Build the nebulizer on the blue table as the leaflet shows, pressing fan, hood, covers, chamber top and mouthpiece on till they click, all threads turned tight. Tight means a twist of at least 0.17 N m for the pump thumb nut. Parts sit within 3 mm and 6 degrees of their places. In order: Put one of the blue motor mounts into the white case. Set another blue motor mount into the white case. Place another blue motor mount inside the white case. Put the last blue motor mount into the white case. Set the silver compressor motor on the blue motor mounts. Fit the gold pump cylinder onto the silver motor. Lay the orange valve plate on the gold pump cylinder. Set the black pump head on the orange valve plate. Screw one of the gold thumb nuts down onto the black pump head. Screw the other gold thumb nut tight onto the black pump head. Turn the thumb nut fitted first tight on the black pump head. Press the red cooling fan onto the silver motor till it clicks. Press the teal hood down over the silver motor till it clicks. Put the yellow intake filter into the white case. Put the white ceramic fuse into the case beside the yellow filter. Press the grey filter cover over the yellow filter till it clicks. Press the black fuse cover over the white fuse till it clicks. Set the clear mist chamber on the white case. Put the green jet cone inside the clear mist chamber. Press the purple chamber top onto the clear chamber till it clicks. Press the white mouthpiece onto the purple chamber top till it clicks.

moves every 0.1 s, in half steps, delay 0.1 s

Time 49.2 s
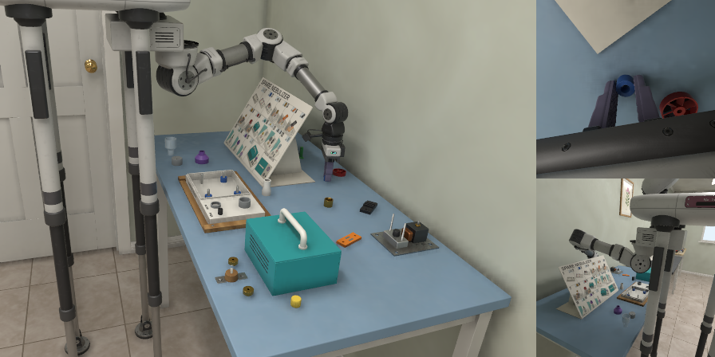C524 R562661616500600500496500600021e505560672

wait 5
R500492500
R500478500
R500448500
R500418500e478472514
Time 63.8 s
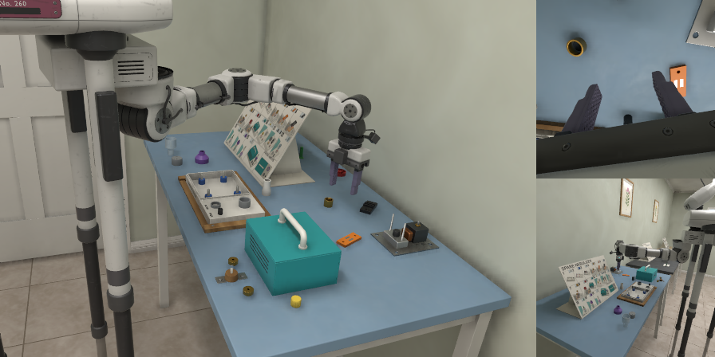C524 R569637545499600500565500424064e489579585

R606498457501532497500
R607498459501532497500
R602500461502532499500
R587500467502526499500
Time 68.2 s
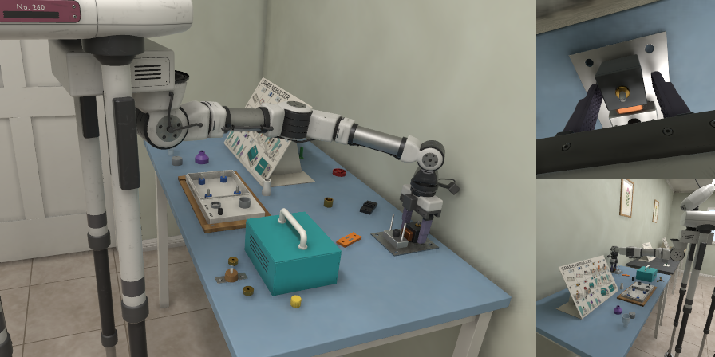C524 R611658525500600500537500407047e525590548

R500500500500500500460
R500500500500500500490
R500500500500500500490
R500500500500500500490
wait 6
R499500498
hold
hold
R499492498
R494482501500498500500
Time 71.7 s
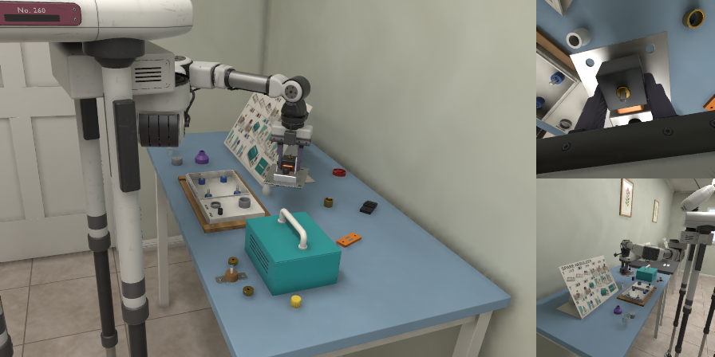C524 R520632567500600500599500488044e434574593

R403506547498466501500
R403512547500468500500
R402518546500468500500
R403524545498468501500
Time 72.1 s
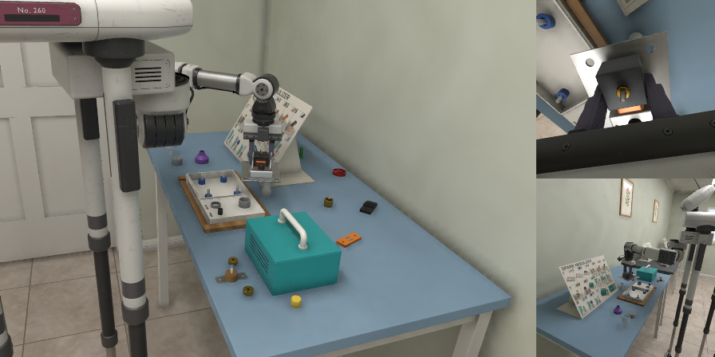C524 R499635576501600501599499512044e410576586

R405530544498468501500
R410532541498468501500e414524449
R425528535500474500500
R444522527500482500500
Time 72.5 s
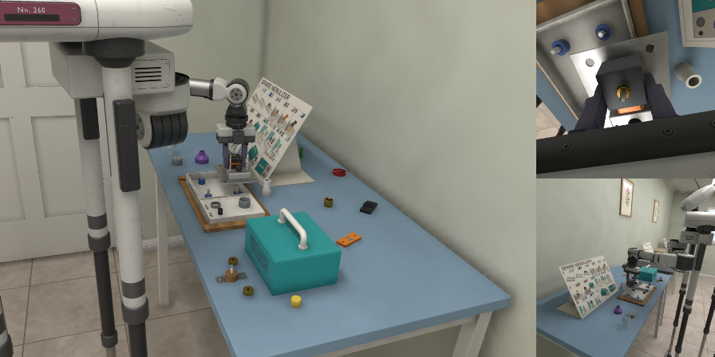C524 R481642585500600500594500533044e391580576

R468510513
hold
hold
R502496499
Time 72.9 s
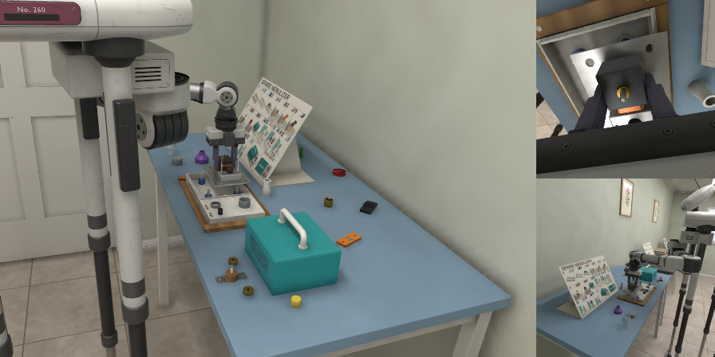C524 R477644586500600500593500537044e388581573

R499496498
R488496495
R476498490497498499500
R468498488
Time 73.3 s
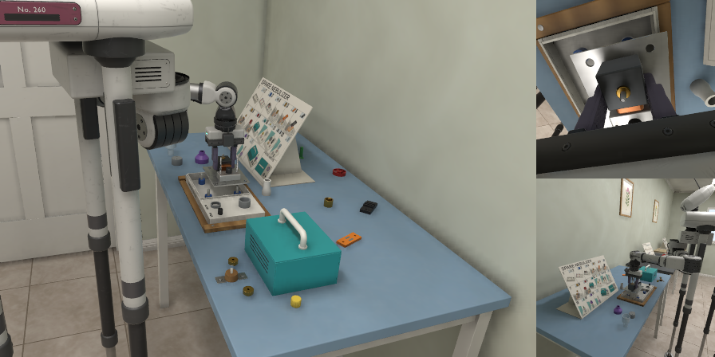C524 R475644585500600500593500537044e386581571

R469500490
R481500495500500500500
R494500497
R501504497
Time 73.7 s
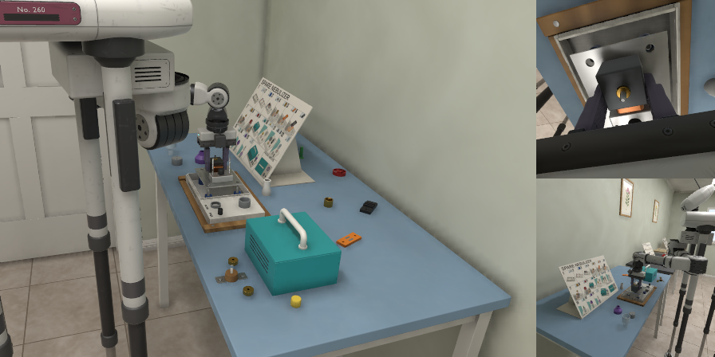C524 R470645584500600500593500537044e382581568

R500508500
R500512500
R500512500
hold
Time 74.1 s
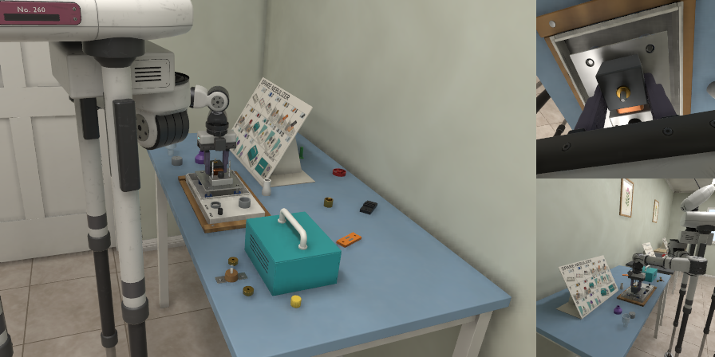C524 R470648584500600500593500537044e382583568

R500498500
hold
hold
R500506500
R500516500
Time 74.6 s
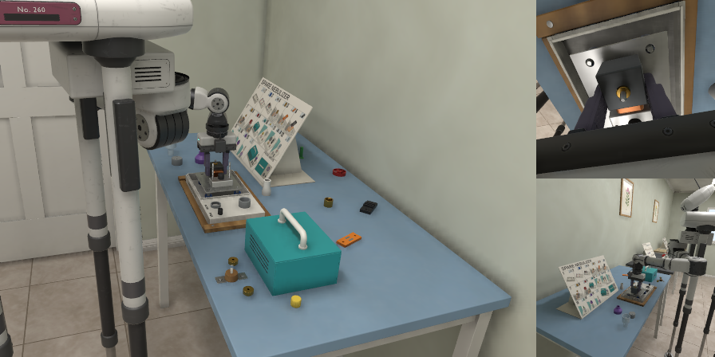C524 R470649584500600500593500537044e382583568

R499516498
R499510498
hold
hold
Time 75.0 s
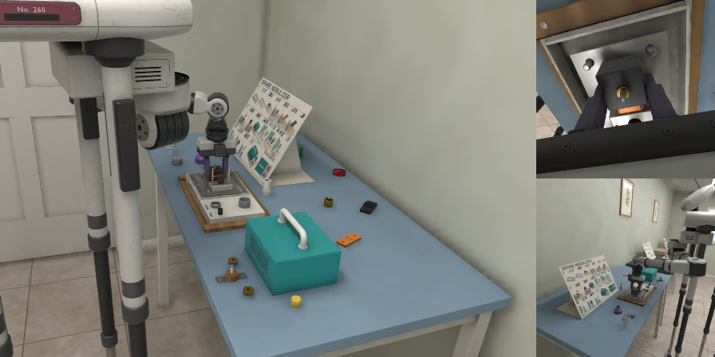C524 R470652584500600500593500537044e382585568

R500502500500500500510
R500502500500500500507
hold
R502500499
hold
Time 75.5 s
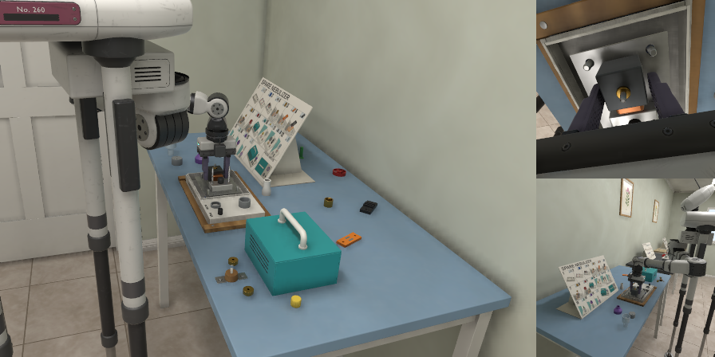C524 R470652584500600500593500537051e382585568

hold
hold
hold
R500484500
R500466500
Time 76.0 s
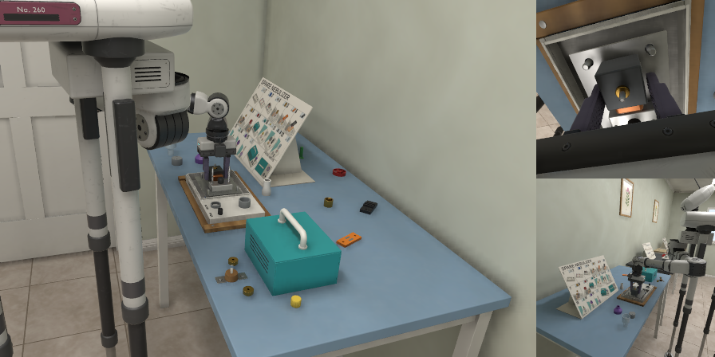C524 R471651584500600500593500537051e382584568

R500448500
R504436500500502500500
R533432493500508500500
R567438488500516500500e557472549
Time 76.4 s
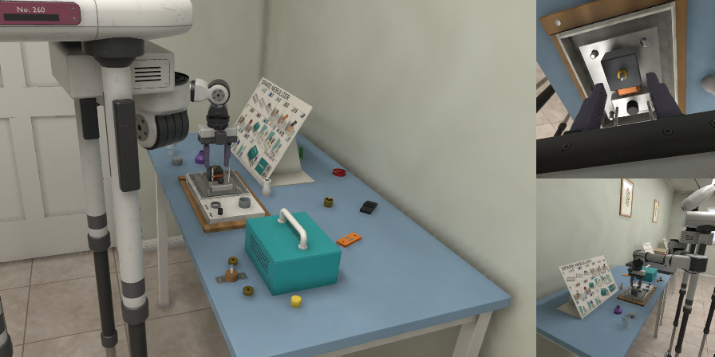C524 R473638583500600500594500535051e384577570

R590452484500520500500e582484564
R599468481500522500500e596482566
R603480479500522500500e603486562
R605488478500522500497
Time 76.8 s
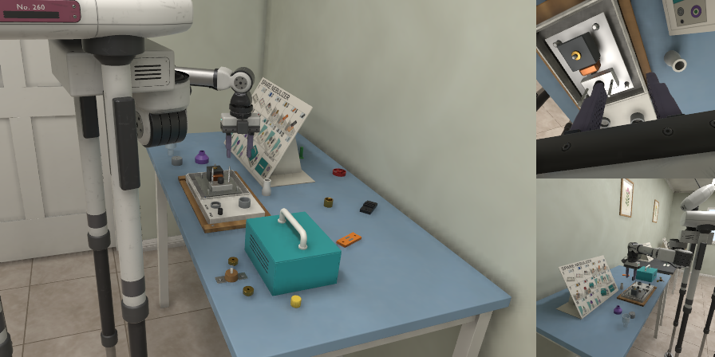C524 R493631580500600500598500520051e403573583

R606496480500524500500
R606502480500524500500
R606510480499522498500
R604518481499522498500
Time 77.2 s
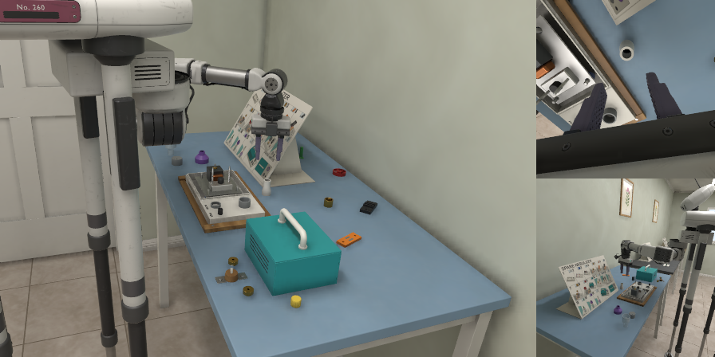C524 R515631576499600500600501503051e427573592

R602528482501522497500
R599534481502524499500
R595542481502524499500
R593548482500522500500
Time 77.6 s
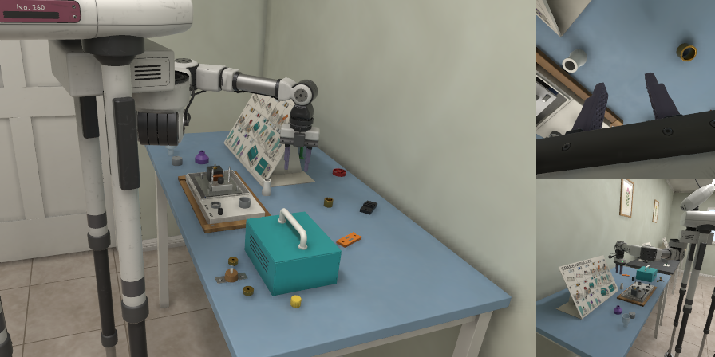C524 R536638572499600500599501486048e450576594

R591552483499522498500
R590552484501522497500
R573544487502518499500
R554534490502512499500
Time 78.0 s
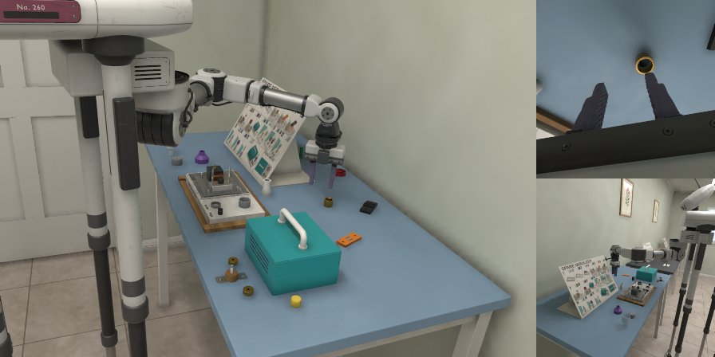C524 R554648569499600500596501472048e468582592

R530518497501506497500
R511506499499502498500
hold
hold
R498520501
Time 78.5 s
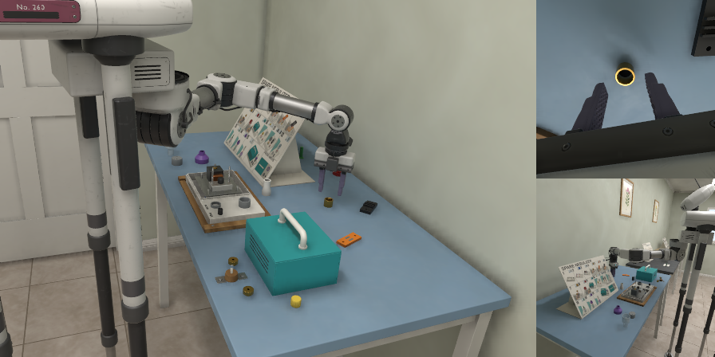C524 R558651568500600500595500469048e472583591

R498540501
R498544501
R500534500
R500518500
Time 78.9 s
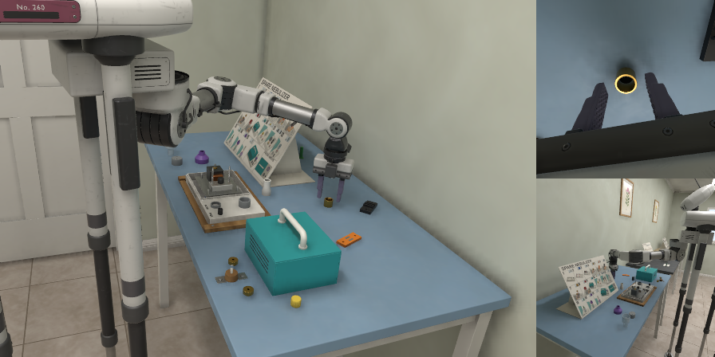C524 R558658568500600500595500469048e472587591

hold
hold
R500500500500500500460
R500500500500500500460
R500500500500500500460
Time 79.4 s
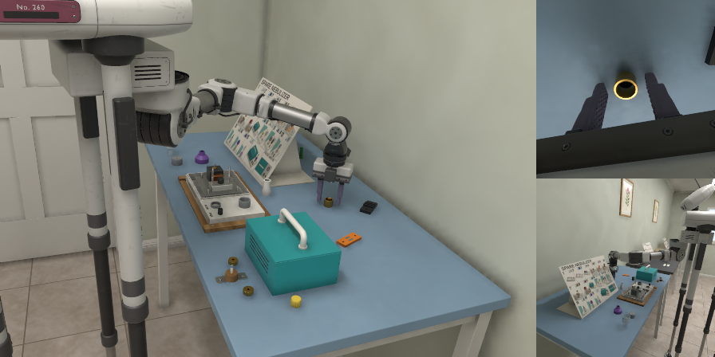C524 R558659568500600500595500469048e472588590

R500500500500500500460
R500500500500500500471
hold
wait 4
R500492500
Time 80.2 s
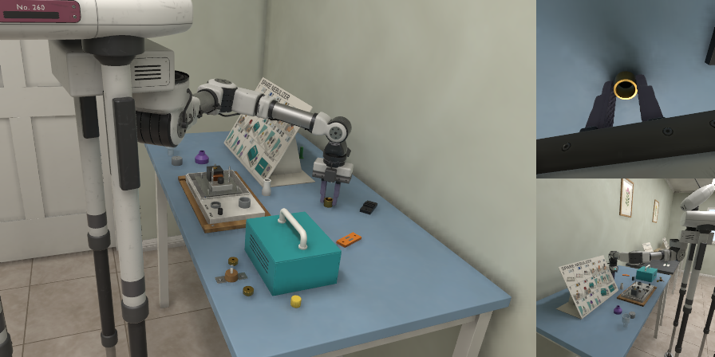C524 R558659568500600500595500469026e472588590

R496480500500502500500
R478458501500508500500
R457440501500516500500e457472513
R439430502500522500500
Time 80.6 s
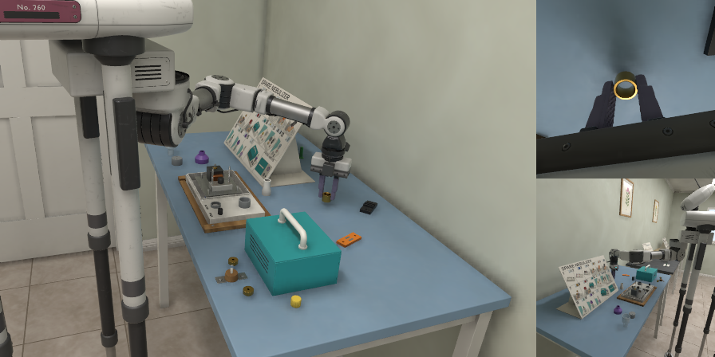C524 R554651568500600500593500463026e467583592

R429428503500526500500
R422428504500528500500
R420432504499528503500
R415438504499526503500
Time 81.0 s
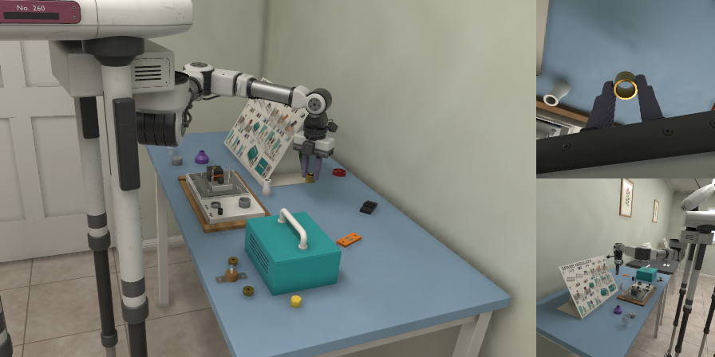C524 R538636569501600500584499446026e451575594

R410444502499526503500
R403454503498528501500
R399466504498528501500e399494487
R397478505501528502500e395506483
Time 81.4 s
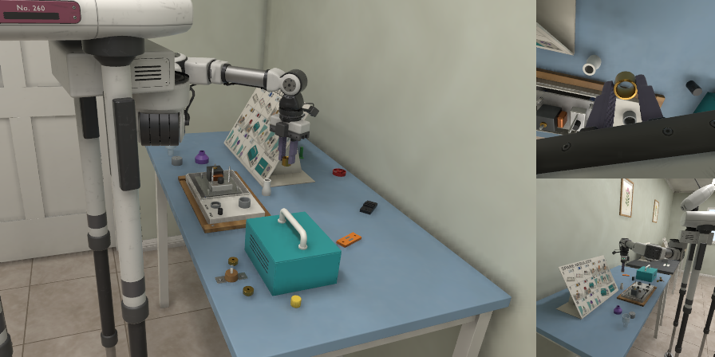C524 R518627570501600500572499431026e431572593

R395486506501528502500
R395494506498528501500
R393500505498528501500
R395508504499528503500
